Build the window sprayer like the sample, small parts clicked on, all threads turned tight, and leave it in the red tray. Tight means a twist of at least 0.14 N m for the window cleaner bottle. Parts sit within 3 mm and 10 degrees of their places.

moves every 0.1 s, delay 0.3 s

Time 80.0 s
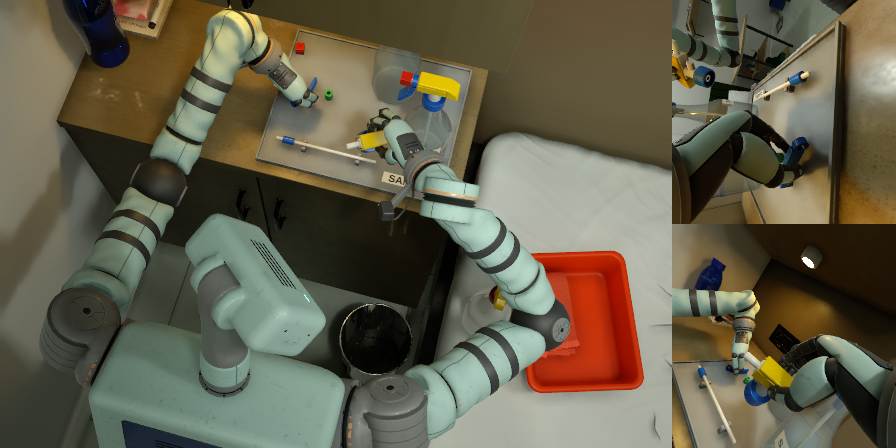C570 R519802391466587536479456587018t512527603i519558605m504558603e582823322 L488841433531590529433500574009t513476604i513446605m506464563e427827382

R480523518488498496500 Lt500496500i501505500
R481527520486499497500 Lt500496500i501505500
R483527520486500498500 Lt500496500i501506500
R488521515489500498500e482504517 Lt500499499i500503499
R493514510493500499500 Lt501495498i501506497m500500499
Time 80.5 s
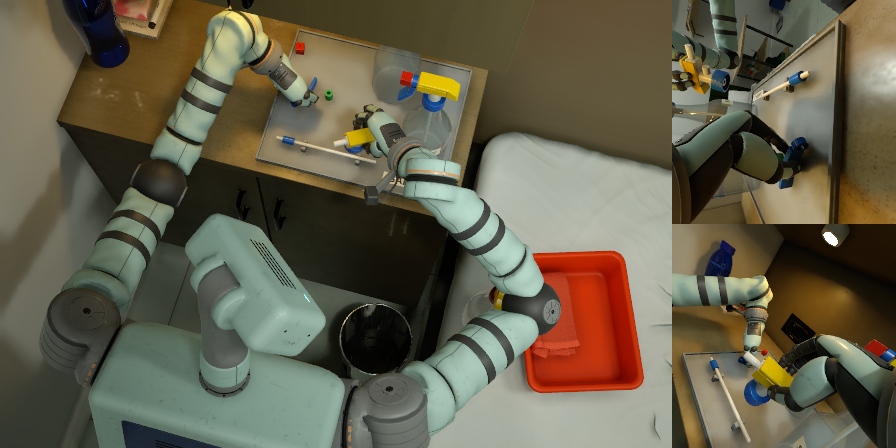C570 R512810397469593522475470592018t512527603i519558605m504558603e578822329 L488841433531590529433500574002t513471604i513451606m506464563e427828382

R496507505497500500500 Lt501491497i502510495m500500497
Lt501488496i502510495
L498494498m500500497
L498488498m500500497
L500484498498499501500i501510496
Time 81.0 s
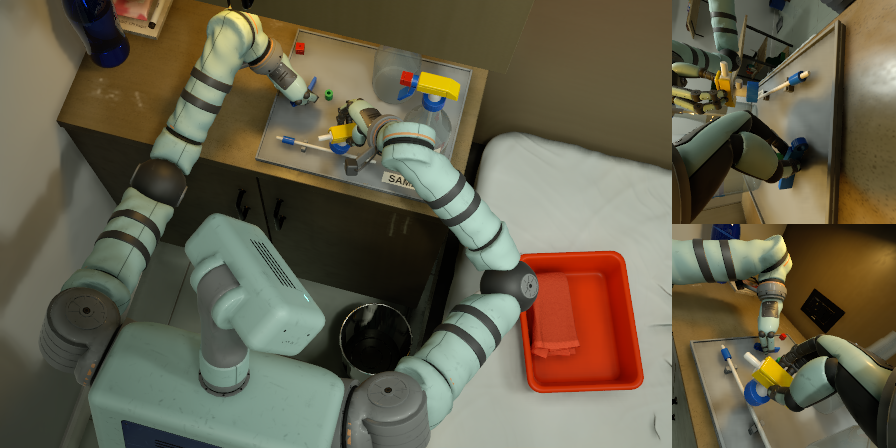C570 R507821404472596505474487596018t512527603i519558605m504558603e570822336 L488841433531590529433500574000t513471604i514454605m506464561e427828382

L501482498495497502500m500500497
L502482498491493505500
L503483497486488508500
L503486495482484510500m500500498
L502489493479482511500
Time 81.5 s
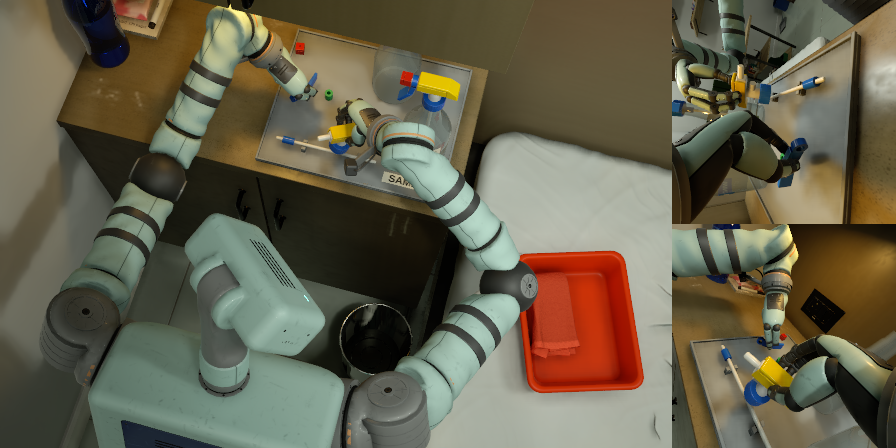C570 R507821404472596505474487596018t512527603i519558605m504558603e570822336 L488835433529592526431501573000t513470604i514454605m506464557e427823383

L500491492478481512500
L499492490478481512500m500499498
L498492487478480511500
L498493485478480511500
L498494484478480511500
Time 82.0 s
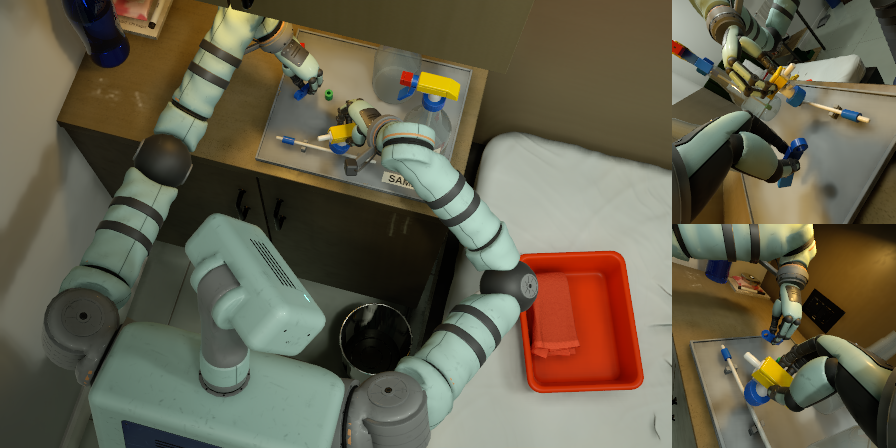C570 R507821404472596505474487596018t512527603i519558605m504558603e570822336 L489829430507600497412507547000t512470604i514454605m506464554e432809385

L497495482478480511500
L498496479477480511500
L498497477477480510500
L499497475477480510500
L499498474477480510500
